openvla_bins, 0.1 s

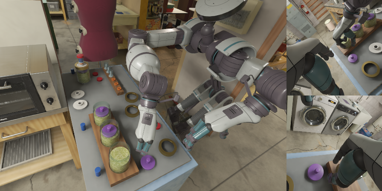R 6 201 605, -11 76 64, -22 61 -76, 18, tips 21 31 153, 23 85 155, 8 54 92. L 216 147 514, -11 76 65, 96 -9 27, 119, tips 22 14 152, 30 -130 154, 6 -130 154. Camera 673, 11 -76 -64

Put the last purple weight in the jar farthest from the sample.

132 137 132 129 126 126 38 128 128 128 128 128 128 128 128 128 128 128 128 128 128 128 255 128 128 128 128 128 128 128 128 128
